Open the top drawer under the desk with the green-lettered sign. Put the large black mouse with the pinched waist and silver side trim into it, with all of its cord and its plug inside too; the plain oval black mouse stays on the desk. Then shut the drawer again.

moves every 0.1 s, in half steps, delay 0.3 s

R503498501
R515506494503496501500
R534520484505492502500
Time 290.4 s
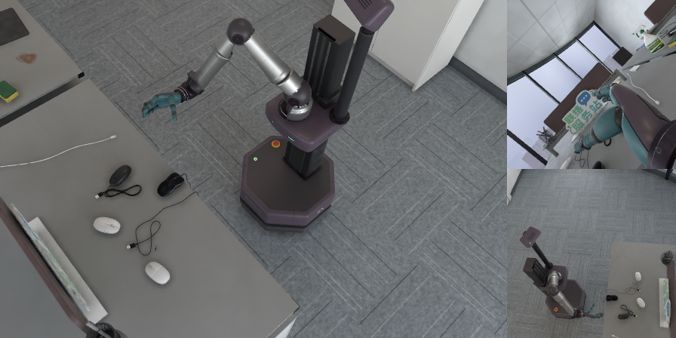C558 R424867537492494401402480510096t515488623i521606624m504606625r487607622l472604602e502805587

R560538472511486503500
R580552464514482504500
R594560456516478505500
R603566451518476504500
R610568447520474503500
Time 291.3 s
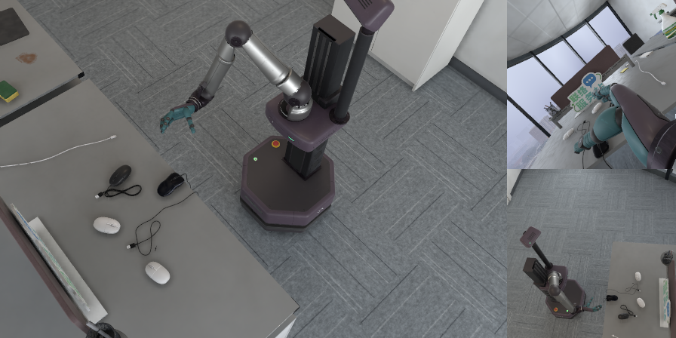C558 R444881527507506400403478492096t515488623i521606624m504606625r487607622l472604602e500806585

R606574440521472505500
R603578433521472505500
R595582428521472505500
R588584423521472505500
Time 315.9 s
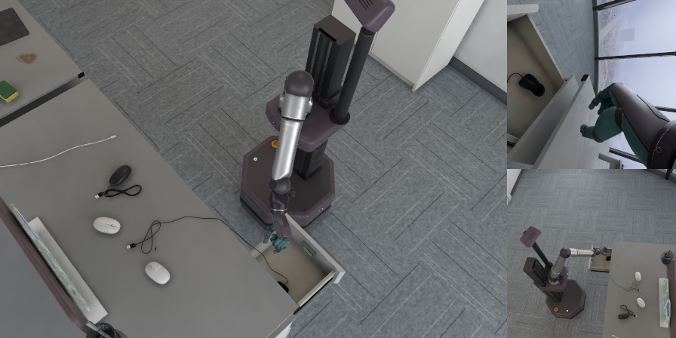C558 R530899415450575457566501425021t515521625i516569626m506543574r490540566l478539560e549796517

R353510513497514504500t500499502i499508502m500500501r500500501l500500501
R354510515497514504500t500502500i500500501m500500501r499500500l500501500
R354512515497514504500t499495502i499509502r500500501l500500501
R352510516496514505500r500500501
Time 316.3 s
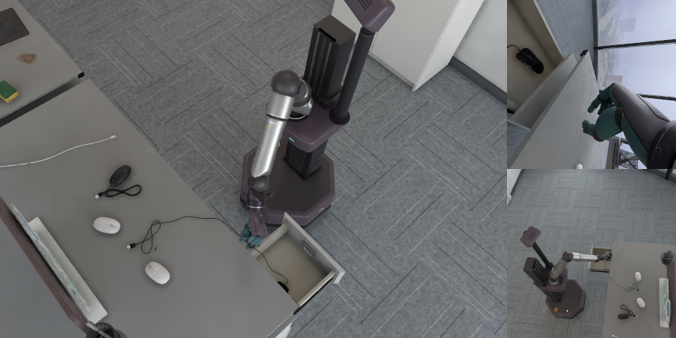C558 R507899417445574461560502420008t516528623i516559623m506543573r490540565l479539559e539797518

R351510514496512505500
R351510514496512505500
R352510516497514504500
R352510516497514504500
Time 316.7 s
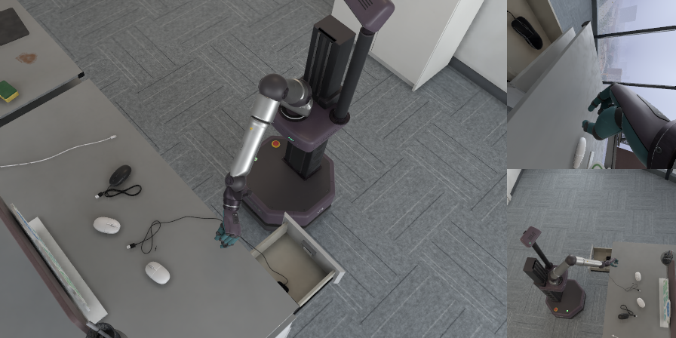C558 R483901419441572464553502415012t515527624i516565625m506543574r490540566l478539559e529802518

R354510515497514504500
R354510515497514504500
R354510515497514504500
R355510514496512505500
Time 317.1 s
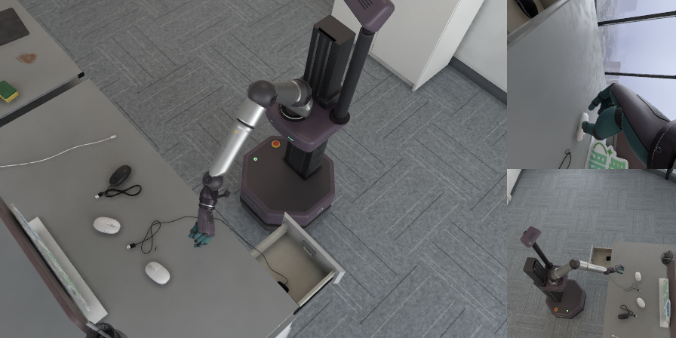C558 R459903421437571467547501412014t515526624i515567625m506543574r490540566l478539560e520809516

R360510514496512505500
R372508512497512504500
R388506511497510504500
R407504509497508504500
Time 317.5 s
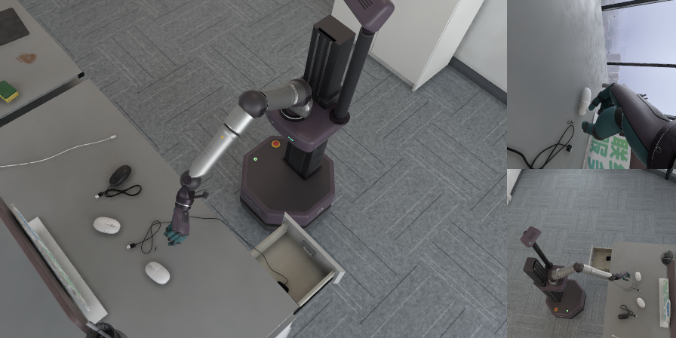C558 R436905423434569471540501408014t515526624i515567625m506543574r490540566l478539560e512819513

R430504508497506504500
R455502506
hold
R492498502
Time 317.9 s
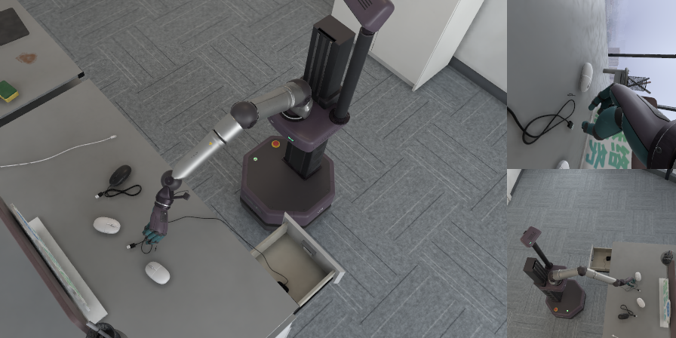C558 R417906425431568474535500406014t515526624i515567625m506543574r490540566l478539560e505831510

hold
hold
hold
R491514500500498500500
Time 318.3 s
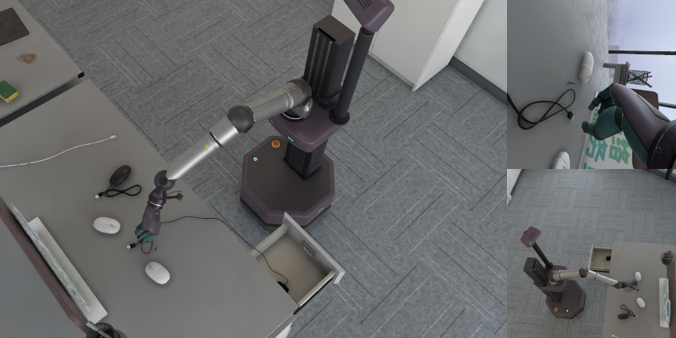C558 R411906425430567475533500406014t515526624i515567625m506543574r490540566l478539560e503836510

R483528498499496503500
R475542495499494503500
R474546494499492503500
R478544496
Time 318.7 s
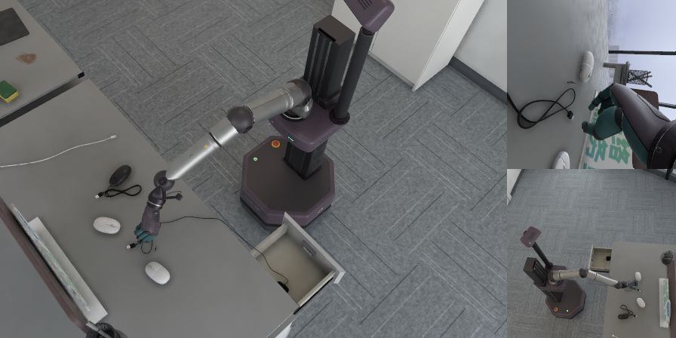C558 R410907425430567475534500406014t515526624i515567625m506543574r490540566l478539560e502836510

R482540496
R487534498498498501500
R493526499
R496516502
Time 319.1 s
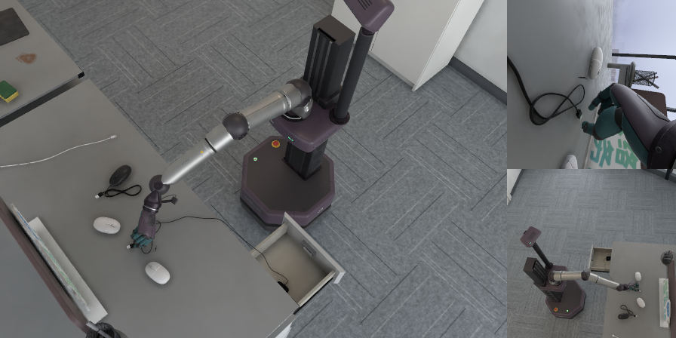C558 R406915424430566472537500407014t515526624i515567625m506543574r490540566l478539560e498846510

hold
hold
hold
R501500502t500506500i500496500
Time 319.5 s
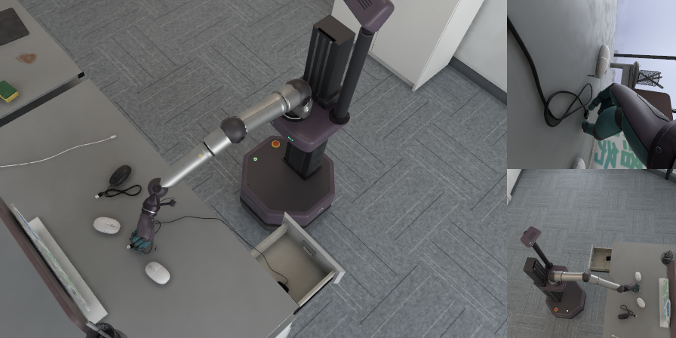C558 R404919423430566472538500407014t515526624i515567625m506543574r490540566l478539560e497853510

hold
Rt500506500i500496500
Rt500505500i500496500
R502492504t500504500i500496500
R502486504t500505500i500495500
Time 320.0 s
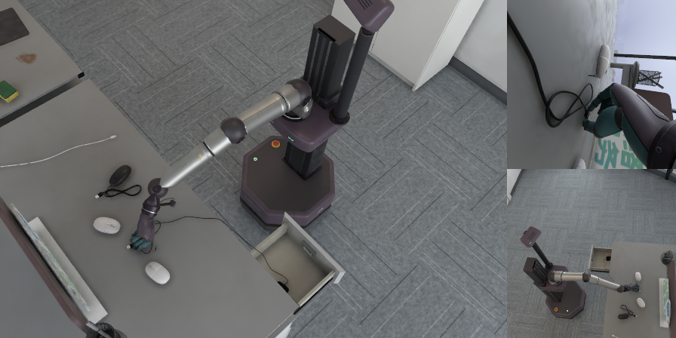C558 R404919423430565472538500407008t515531624i516564625m506543574r490540566l478539560e496853510

R502476504t500503499i500497499
R501472502t501507497i501493497m500500498r500500498l501500498
R501464502t501511496i502489496m500500497r500500497
R501460502m500500497r500500497l501500497
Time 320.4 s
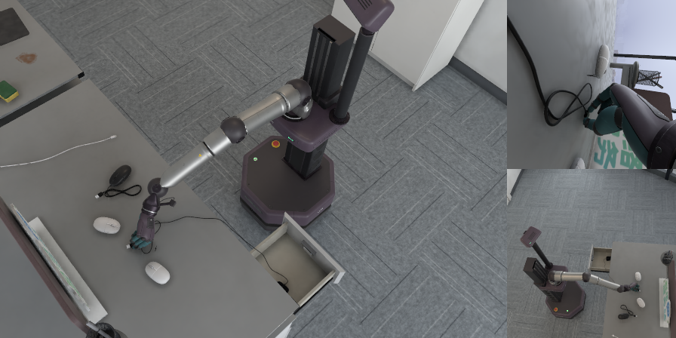C558 R404918424430565472538500407003t515534625i515561626m506543574r490540566l478539560e496853510

R501454502m500500497r500500497
R502450504m500500497r500500497l501500497
R502454504i500498499m500500497r500500497
R502462504t500504499i500497499m500500497r500500497l500500498
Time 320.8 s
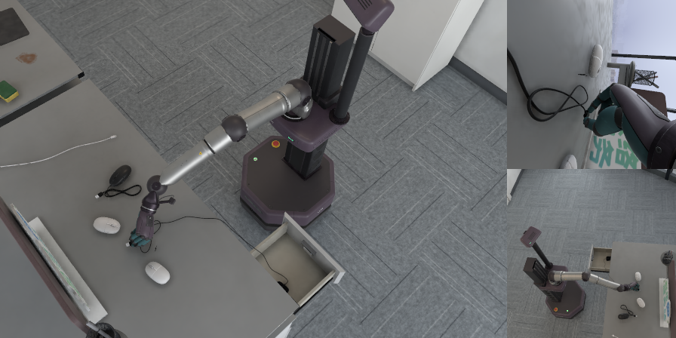C558 R404913423430565472538500407000t515538623i516556624m506544571r490540563l479539557e497850510

R501474502t499498502i499503502m500500506r500500505l500500505
Rt499499502
Rt500500502i500501502
Rt500503501i500498501l500500501
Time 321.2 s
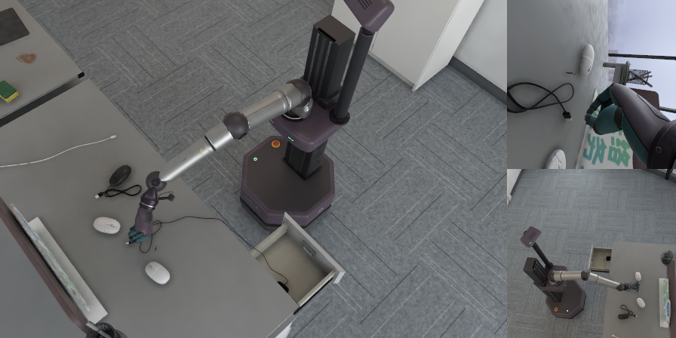C558 R404906424430565472538500407000t516542622i517554623m506544568r490540560l479539554e498846510

Rt500503500i500496500
Ri501495500
Rt501505498i501495498m500500499
Rt501509497i502492497m500500497r500501498l500500498
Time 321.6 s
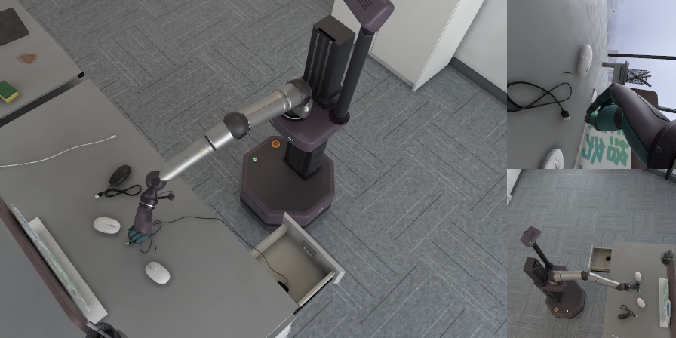C558 R404906423430565472538500407000t515542625i516555626m506544574r490540566l479539560e499845510

Rt501506498i501495498r500500497
Rm500500497r500500497l501500497
Rm500500497r500500497
Ri500495498m500500497l500501498
